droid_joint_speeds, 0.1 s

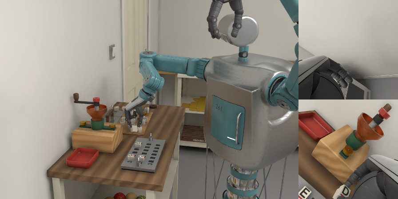R joints 105 55 -103 130 59 -95 115, 446 -260 948, -8 5 -100, 76 -64 -9, 10, tips 15 29 124, 16 63 126, 7 45 63. L joints 147 41 -74 69 -90 115 -150, 452 300 1406, 0 0 -100, -100 0 0, 45, tips 15 -17 124, 21 -77 125, 4 -77 125. Torso joints 279. Base. Camera 985 899 1471, -45 -84 -30, -89 47 1

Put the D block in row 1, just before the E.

[-0.04, -0.79, -0.08, -0.51, 0.10, 0.01, 0.32, 1.00, 0.000, 0.000, 0.000, 0.000, 0.000, 0.000, 0.000, 0.000, 0.000, -0.01, 0.00, 0.00, 0.00, 0.00, -0.01, -0.01, 0.53, 0.000, 0.000, 0.000, 0.000, 0.000, 0.000, 0.000, 0.000, 0.000, 0.002, 0.000, 0.000, 0.00]
